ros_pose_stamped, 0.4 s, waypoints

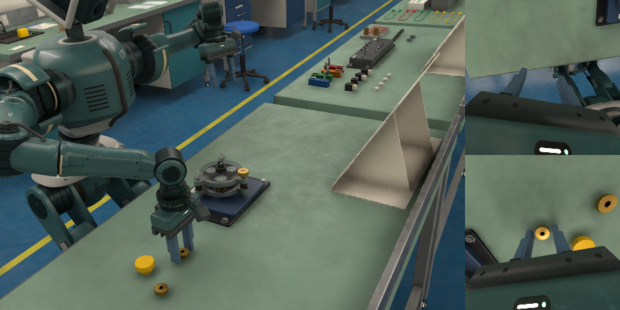R 510 -246 16, 1 0 -100, 0 -100 0, 37. L 272 326 186, 19 -8 -98, -36 -93 0, 61. Base. Camera 1059 -863 669, -48 74 -46, 85 52 -6
right_pose: {position: {x: 0.5103, y: -0.2458, z: 0.0162}, orientation: {x: 1.000, y: 0.000, z: 0.006, w: 0.002}}
right_gripper: {position: 0.0368}
left_pose: {position: {x: 0.2717, y: 0.3263, z: 0.1864}, orientation: {x: 0.978, y: -0.181, z: 0.102, w: 0.021}}
left_gripper: {position: 0.0613}
base: {forward: 0.0000, left: 0.0000, turn_left: 0.000}

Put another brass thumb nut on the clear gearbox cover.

right_pose: {position: {x: 0.5102, y: -0.2459, z: 0.0165}, orientation: {x: 1.000, y: 0.000, z: 0.008, w: 0.000}}
right_gripper: {position: 0.0248}
left_pose: {position: {x: 0.2719, y: 0.3265, z: 0.1862}, orientation: {x: 0.978, y: -0.181, z: 0.102, w: 0.021}}
base: {forward: 0.0001, left: 0.0000, turn_left: 0.000}
